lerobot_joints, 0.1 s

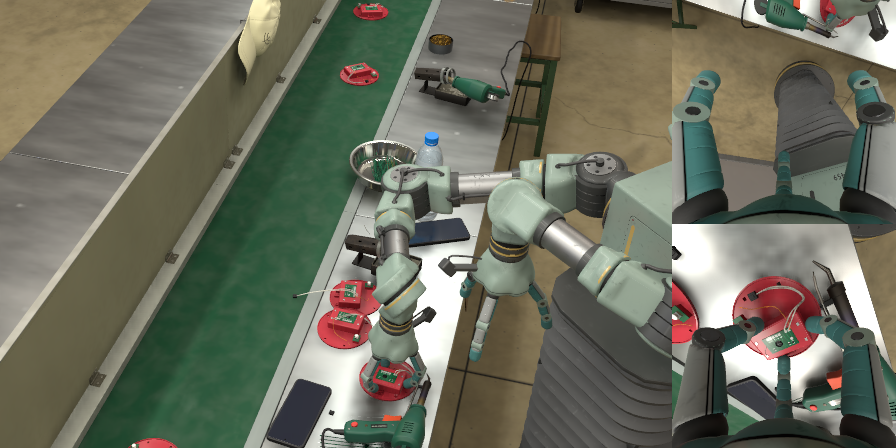R joints 77 42 -84 103 -139 115 132, 488 -230 25, -2 -7 -100, 35 94 -7, 56, tips 0 -34 147, 31 18 147, -33 19 146. L joints 120 8 -91 89 -98 114 -46, 426 -36 309, 0 0 -100, 0 -100 0, 142, tips 0 82 147, 71 -41 147, -71 -41 147. Torso joints 256. Camera 1230 785 1402, -40 -67 -63, -86 50 2
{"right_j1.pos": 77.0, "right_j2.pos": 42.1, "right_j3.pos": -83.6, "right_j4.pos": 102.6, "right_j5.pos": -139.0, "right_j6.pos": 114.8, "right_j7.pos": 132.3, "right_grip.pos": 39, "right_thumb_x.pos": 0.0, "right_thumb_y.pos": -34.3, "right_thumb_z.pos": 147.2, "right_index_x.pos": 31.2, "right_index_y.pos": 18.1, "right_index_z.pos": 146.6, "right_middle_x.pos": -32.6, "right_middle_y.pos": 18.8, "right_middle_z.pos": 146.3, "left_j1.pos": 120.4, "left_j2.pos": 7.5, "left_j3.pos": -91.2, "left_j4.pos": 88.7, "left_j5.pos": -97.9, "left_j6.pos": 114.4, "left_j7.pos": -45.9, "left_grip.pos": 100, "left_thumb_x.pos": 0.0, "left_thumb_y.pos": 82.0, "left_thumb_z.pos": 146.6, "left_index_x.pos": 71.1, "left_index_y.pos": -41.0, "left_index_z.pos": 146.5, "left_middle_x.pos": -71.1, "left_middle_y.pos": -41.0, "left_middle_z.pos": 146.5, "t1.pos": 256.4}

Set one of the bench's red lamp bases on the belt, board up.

{"right_j1.pos": 76.9, "right_j2.pos": 42.0, "right_j3.pos": -83.7, "right_j4.pos": 102.4, "right_j5.pos": -138.8, "right_j6.pos": 114.9, "right_j7.pos": 132.2, "right_grip.pos": 33, "right_thumb_x.pos": 0.0, "right_thumb_y.pos": -28.3, "right_thumb_z.pos": 145.2, "right_index_x.pos": 25.2, "right_index_y.pos": 15.1, "right_index_z.pos": 144.6, "right_middle_x.pos": -26.6, "right_middle_y.pos": 14.8, "right_middle_z.pos": 144.4, "left_j1.pos": 120.4, "left_j2.pos": 7.5, "left_j3.pos": -91.2, "left_j4.pos": 88.6, "left_j5.pos": -97.9, "left_j6.pos": 114.4, "left_j7.pos": -46.0, "left_grip.pos": 100, "left_thumb_x.pos": 0.0, "left_thumb_y.pos": 82.0, "left_thumb_z.pos": 146.6, "left_index_x.pos": 71.1, "left_index_y.pos": -41.0, "left_index_z.pos": 146.5, "left_middle_x.pos": -71.1, "left_middle_y.pos": -41.0, "left_middle_z.pos": 146.5, "t1.pos": 256.3}
